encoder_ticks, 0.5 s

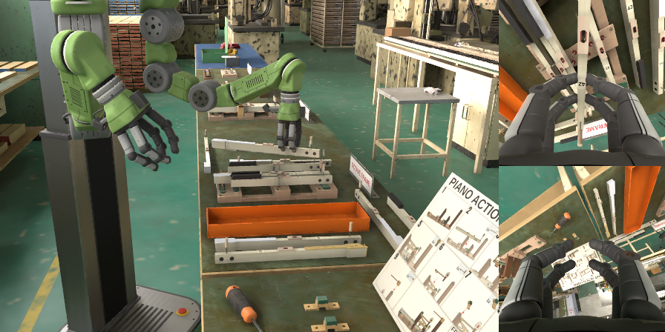R joints 52 0 74 60 144 165 -13, 469 -465 309, 52 24 -82, -8 97 24, 22, tips 18 -19 146, 18 19 146, -18 19 146, -18 -19 146. L joints 1 -3 63 57 114 156 23, 529 200 141, 2 -1 -100, 0 100 -1, 6, tips 18 10 145, 18 -11 146, -18 -11 146, -18 10 146. Torso joints 722. Base. Camera 987 -1294 634, -35 87 -34, 93 37 0
2638,2047,2893,2733,3691,3926,1897,22,18,-19,146,18,19,146,-18,19,146,-18,-19,146,2058,2014,2760,2701,3341,3822,2305,6,18,10,145,18,-11,146,-18,-11,146,-18,10,146,722,0,0,2048

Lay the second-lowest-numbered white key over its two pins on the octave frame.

2638,2040,2900,2736,3689,3929,1896,22,18,-19,146,18,19,147,-18,19,147,-18,-18,147,2061,2011,2764,2701,3340,3824,2302,0,18,-15,130,18,26,121,-18,25,121,-18,-27,120,722,83,-115,2234
